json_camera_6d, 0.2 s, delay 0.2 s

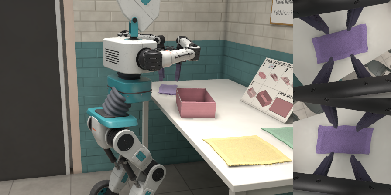R 208 -129 2132, -10 95 29, 22 -26 94, 59. L 105 -137 2154, 7 96 26, -21 27 -94, 60. Base. Camera 536, 1 -96 -27
{"right": {"position": [0.208, -0.129, 2.132], "rotation": [-0.972, -0.153, 0.180, 0.215, -0.260, 0.941], "gripper": 0.059}, "left": {"position": [0.105, -0.137, 2.154], "rotation": [0.974, -0.015, -0.224, -0.212, 0.268, -0.940], "gripper": 0.060}, "base": [0.000, 0.000, 0.000]}

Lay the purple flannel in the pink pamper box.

{"right": {"position": [0.204, -0.118, 2.137], "rotation": [-0.974, -0.151, 0.170, 0.205, -0.259, 0.944], "gripper": 0.059}, "left": {"position": [0.106, -0.124, 2.157], "rotation": [0.976, -0.018, -0.217, -0.204, 0.268, -0.941], "gripper": 0.060}, "base": [0.000, 0.000, 0.000]}
